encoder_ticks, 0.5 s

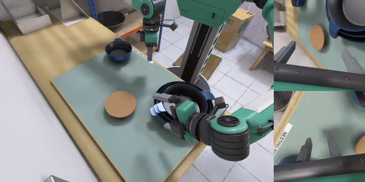R joints 94 30 -97 115 -94 78 -43, 503 -47 135, 10 9 -99, 77 62 14, 36. L joints 71 33 -62 58 121 -85 9, 729 177 165, -14 -81 -57, 12 56 -82, 110. Torso joints 597. Camera 974 273 601, -47 -39 -79, -64 76 0
3123,2388,942,3359,975,2935,1558,36,2860,2421,1345,2706,3425,1078,2155,110,597

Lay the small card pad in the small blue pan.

3133,2568,923,3506,943,2962,1766,36,2809,2287,1389,2552,3519,1125,2077,110,597
